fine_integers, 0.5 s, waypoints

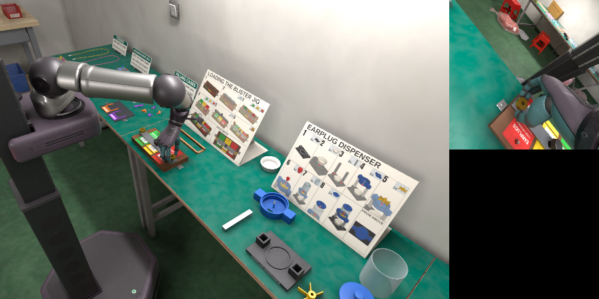R 397 -86 854, 0 1 -100, -94 -34 -1, 36, tips 15 21 124, 23 72 125, 6 72 125, -10 40 62, -21 40 56. Base. Camera -114 -956 1683, 54 57 -62, 76 -65 5
39684,-8569,85425,-25678,17951,46,3576,1520,2120,12440,2337,7160,12531,581,7231,12499,-990,4023,6193,-2134,3955,5644,0,0,0

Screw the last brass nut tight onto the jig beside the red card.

39740,-8543,85623,-31394,-253,24,3557,1534,2134,12442,2341,7148,12533,578,7257,12496,-987,4009,6508,-2134,3955,5844,14,9,2
